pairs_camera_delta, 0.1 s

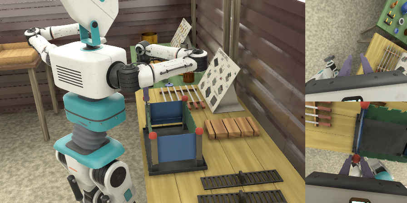R -33 -22 1719, 5 90 43, 10 42 -90, 33. L -295 -207 2003, 21 79 58, 75 -51 42, 34. Base. Camera 920, -6 -90 -43

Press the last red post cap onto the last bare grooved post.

R: position x=+0 y=+5 z=+3 rotation rx=+0.0 ry=+0.1 rz=+0.0 grip=-32 | base forward=+0 left=+0 turn_left=+0.0
